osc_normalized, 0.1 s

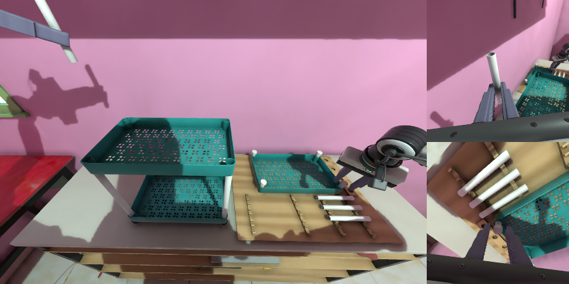R 463 -481 71, 24 -24 -94, 71 71 0, 36. L 522 317 496, 57 -71 -42, -78 -63 0, 13. Base. Head 0 40. Camera 155 0 517, 77 0 -64, 0 -100 0

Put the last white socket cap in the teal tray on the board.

[-0.012, 0.000, 0.069, 0.000, 0.000, -0.014, 0.62, 0.000, 0.000, 0.000, 0.000, 0.000, 0.000, 1.00, 0.000, 0.000, 0.000, 0.000, 0.000]
